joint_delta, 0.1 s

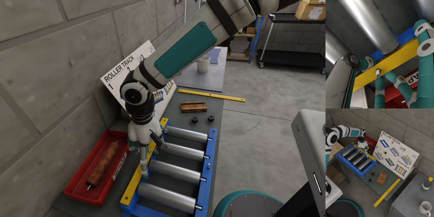R joints -12 34 97 0 49 13, 611 122 61, 0 0 -100, 100 0 0, 25, tips 0 -23 147, 89 -29 145, 11 16 146, -11 16 147, -97 -31 142. Torso joints 730. Base. Camera 425 426 527, 29 -72 -63, -94 -34 -5

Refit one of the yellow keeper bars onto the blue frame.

R501500501502498498502t500500499i502499499m502501500r498501500l497499498 B500500500
